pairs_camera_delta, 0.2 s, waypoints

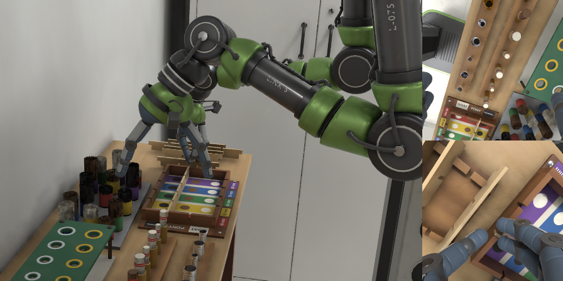R -49 37 1634, 1 96 28, 58 22 -78, 10, tips 0 -14 145, 12 13 147, -12 12 147. L -80 48 1135, -5 93 36, -99 0 -14, 126, tips 0 75 145, 12 -74 147, -12 -74 147. Base. Camera 675, 5 -93 -36

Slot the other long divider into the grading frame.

R: position x=+4 y=-16 z=+36 rotation rx=-0.2 ry=+12.2 rz=+4.4 grip=-1 thumb thumb_x=+0 thumb_y=+0 thumb_z=+0 index index_x=+0 index_y=+0 index_z=+0 middle middle_x=+0 middle_y=+0 middle_z=+0 | L: position x=+0 y=+0 z=+0
